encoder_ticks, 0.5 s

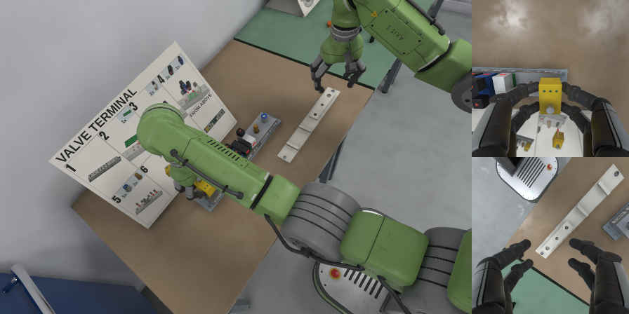R joints -1 -32 78 73 105 165 63, 426 -190 118, 1 1 -100, 73 68 1, 60, tips 18 -38 146, 18 38 147, -18 38 147, -18 -38 147. L joints 5 1 63 43 128 138 33, 552 240 85, 0 0 -100, -1 100 0, 28, tips 19 21 146, 18 -22 145, -18 -22 146, -18 22 146. Torso joints 751. Base. Camera 228 330 699, 42 -28 -86, -77 -61 -18
2037,1683,2938,2875,3245,3924,2765,60,18,-38,146,18,38,147,-18,38,147,-18,-38,147,2107,2064,2764,2542,3500,3617,2425,28,19,21,146,18,-22,145,-18,-22,146,-18,22,146,751,0,0,2048

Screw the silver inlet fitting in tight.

2049,1655,2959,2878,3240,3926,2749,60,18,-38,146,18,37,147,-18,38,147,-18,-38,147,2107,2063,2765,2542,3500,3617,2425,12,18,-2,136,19,11,130,-17,10,132,-17,-11,131,751,0,0,2048
